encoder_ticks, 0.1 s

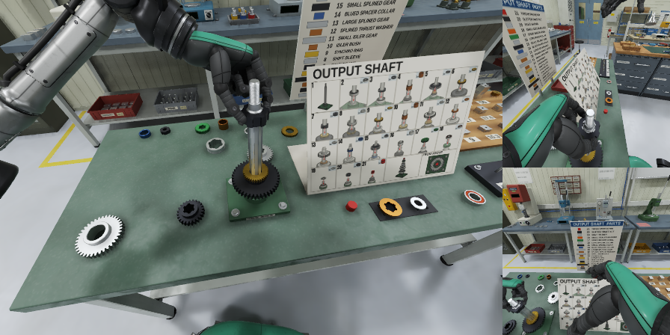R joints 125 69 -61 93 -71 86 -132, 502 -258 461, 0 61 -79, 100 0 0, 96, tips 15 -12 123, 21 106 124, 4 106 125, -13 107 122, -28 104 102. L joints 85 45 -49 104 109 -75 21, 473 40 254, -45 -41 -79, -68 73 0, 23, tips 15 -20 124, 14 -71 125, 6 -45 62, -10 -42 56, -22 -41 51. Torso joints 155. Base. Camera 192 10 431, 66 9 -75, 11 -99 -3
3465,2829,1353,3106,1243,3026,541,96,15,-12,123,21,106,124,4,106,125,-13,107,122,-28,104,102,3010,2565,1488,3230,3287,1191,2289,23,15,-20,124,14,-71,125,6,-45,62,-10,-42,56,-22,-41,51,155,0,0,2048

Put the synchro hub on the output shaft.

3463,2830,1352,3108,1243,3024,541,96,15,-12,123,21,106,124,4,106,125,-13,107,122,-28,104,102,2949,2584,1473,3250,3264,1233,2252,8,17,-48,116,19,-43,115,6,-44,63,-10,-42,56,-21,-41,51,156,0,0,2048
